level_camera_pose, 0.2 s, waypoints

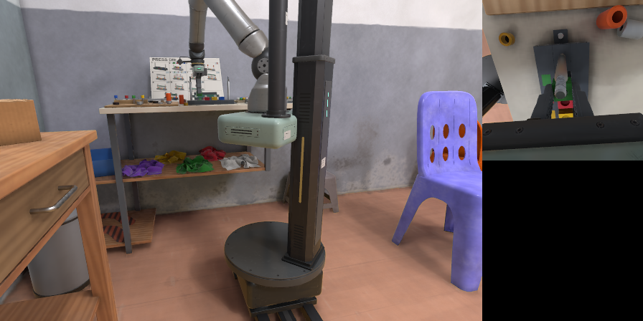R -217 9 1423, 0 100 0, -25 0 97, 26. Base. Camera 876, 0 26 97, 100 1 0
R446502606500600500475500597026 B500500500

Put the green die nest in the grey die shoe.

R445504606500600500475500597000
